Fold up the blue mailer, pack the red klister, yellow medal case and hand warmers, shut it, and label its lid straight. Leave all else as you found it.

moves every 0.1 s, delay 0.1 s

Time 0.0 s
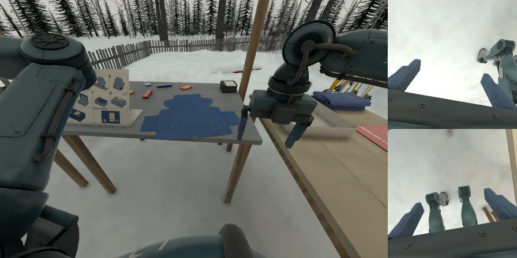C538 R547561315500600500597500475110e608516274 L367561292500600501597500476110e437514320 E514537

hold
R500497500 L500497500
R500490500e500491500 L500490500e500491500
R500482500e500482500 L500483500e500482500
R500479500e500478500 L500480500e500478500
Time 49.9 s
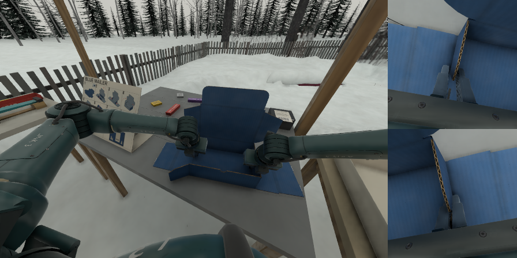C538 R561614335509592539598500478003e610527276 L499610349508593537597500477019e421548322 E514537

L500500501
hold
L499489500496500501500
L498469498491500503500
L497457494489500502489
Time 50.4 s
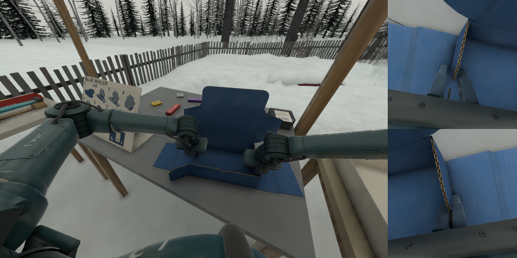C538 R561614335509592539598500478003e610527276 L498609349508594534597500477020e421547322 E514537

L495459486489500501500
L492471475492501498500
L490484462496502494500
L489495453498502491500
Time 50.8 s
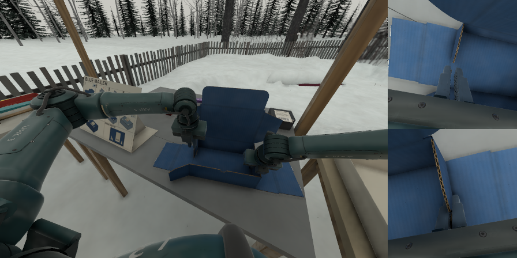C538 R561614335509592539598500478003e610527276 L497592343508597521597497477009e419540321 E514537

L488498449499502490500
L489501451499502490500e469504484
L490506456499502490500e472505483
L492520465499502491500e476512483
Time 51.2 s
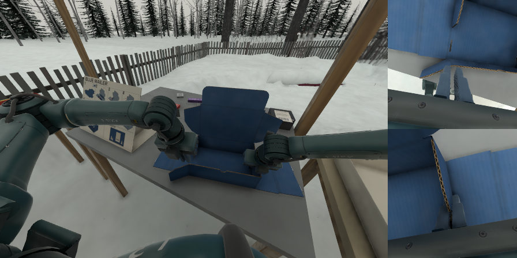C538 R561615335509592539598500478003e610527276 L492591322522595520595483474009e406542315 E514537

R500505500 L495536477500503491500
L498534489500502493500
L499518496
hold
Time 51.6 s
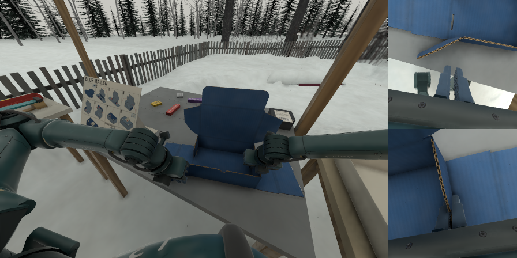C538 R561614335509592539598500478003e610527276 L490602311534592519591472471009e397549308 E514537

hold
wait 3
L500499500
hold
hold
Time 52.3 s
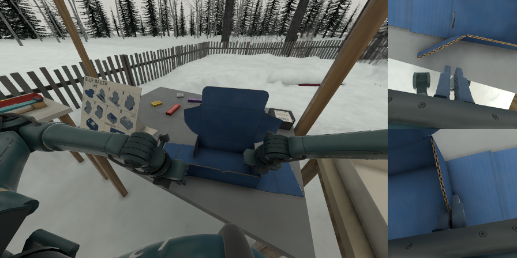C538 R561614335509592539598500478003e610527276 L489603311535592519591471471009e396549308 E514537

hold
L496518509500500500492
L490533517
L482529524
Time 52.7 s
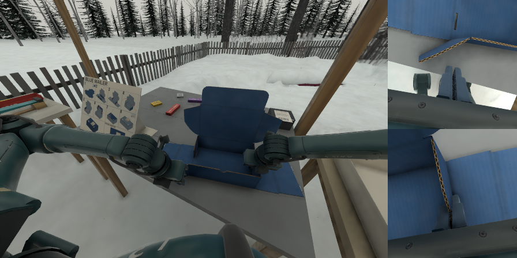C538 R561614335509592539598500478003e609527276 L488607313535592519591471471000e396550307 E514537

L479514530
L485504536
L495501540
L508500538499501500500
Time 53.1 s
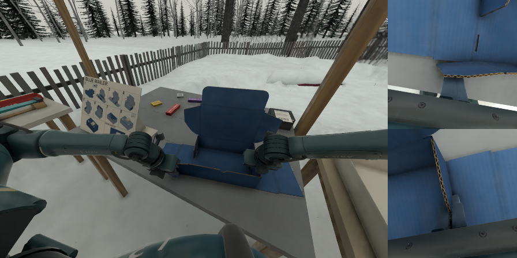C538 R561614335509592539598500478003e610527276 L481613326535592519591471471000e390551301 E514537

L519500534498501501500e523499522
L529500526495500502500e533500528
L535500517491499502500e539501529
L538501504489500502500e540501526
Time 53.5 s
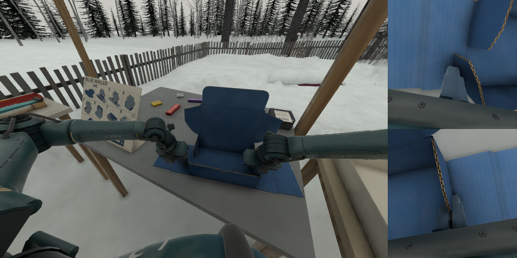C538 R561615335509592539597500478003e610527276 L490613339534593513591471472000e399551310 E514537

L539500492489500502500
L534500480492500501500
L525498476496500500500
L500490493
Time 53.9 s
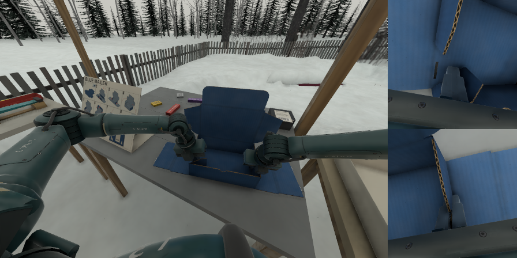C538 R561615335509592539598500478003e609527276 L505613334532595500592469476000e415552319 E514537

L479478513
L472467520
L476460516500500501540
L475465515499500501540
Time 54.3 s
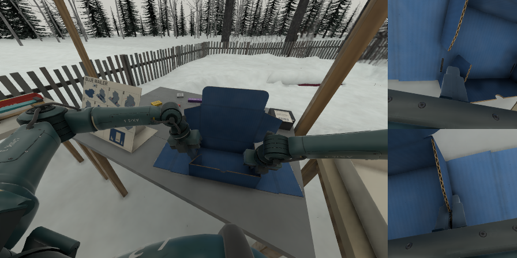C538 R561615335509592539598500478003e610527276 L498602338532595499592468476000e410548317 E514537

L470475519499500501540
L464490522500500502540
L460501523500499504540
L459512522500499508539
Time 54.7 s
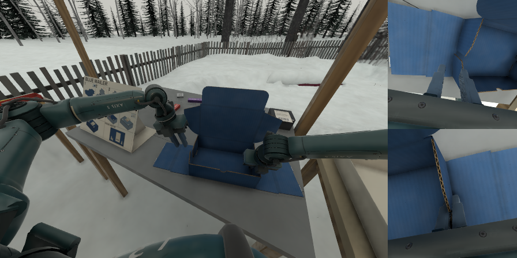C538 R561615335509592539598500478003e609527276 L484593345530595499593470476031e403544313 E514537

L462521519500500513500
L465528516500500517500e504500503
L469529514500499517500e507500505
L481518509500499511500e504500503
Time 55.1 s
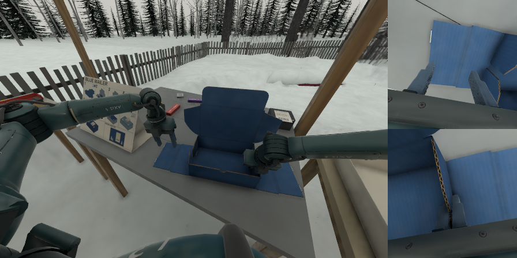C538 R561615335509592539598500478003e610527276 L468602352511599498597488477065e401545311 E514537

hold
L500500501
hold
hold
hold
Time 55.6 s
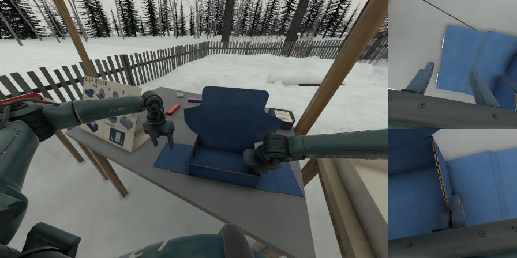C538 R561614335509592539598500478003e610527276 L465605354505600498597495478065e402544312 E514537

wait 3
R501508500 L500515498
R501510501 L500529497
R501511501 L501531498
L503524500
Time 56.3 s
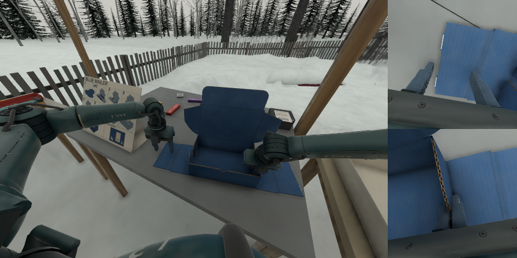C537 R561614335509592539598500478003e610527277 L465612353505600498597495478065e402547313 E514537

L507513499
L510505498
L510504498
L506503499499501498500
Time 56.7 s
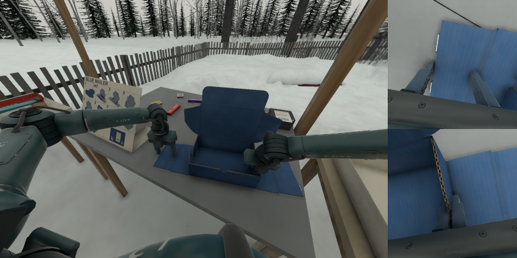C537 R561614335509592539598500478003e610527277 L467616353504600499597496478066e404549314 E514537

L504497499498501492500
L504489500496500485500
L505482500495500482500
L506478499496500482500
